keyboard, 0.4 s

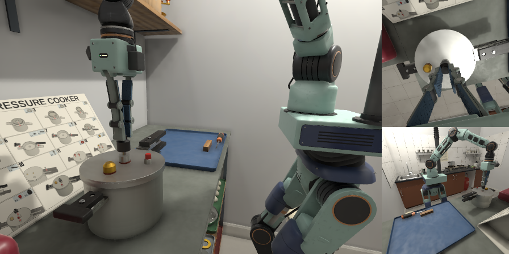R -150 112 434, 0 100 0, 25 0 97, 17. Base. Camera 1124, 0 23 97, 100 -2 0

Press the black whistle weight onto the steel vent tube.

> d1 f8 x17
